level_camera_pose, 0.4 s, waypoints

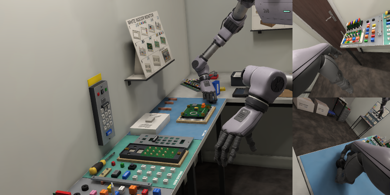R 311 707 1980, 0 100 -1, 14 0 -99, 16, tips 15 24 109, 23 66 110, 5 43 74, -11 40 66, -27 38 59. L 204 483 909, 0 100 0, 93 0 36, 96, tips 15 12 123, 26 -105 124, 5 -106 125, -16 -106 122, -40 -102 103. Base. Camera 706, -3 30 95, 99 11 0
R578677745500600499514500401016t500500500i500500500m500500500r500500500l500500500 L551621477500600500593500536096t500500500i500500500m500500500r500500500l500500500 B500500500

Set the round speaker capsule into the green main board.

R578673745500600500513500401000t501512496i499488495m500500495r500500496l500500497
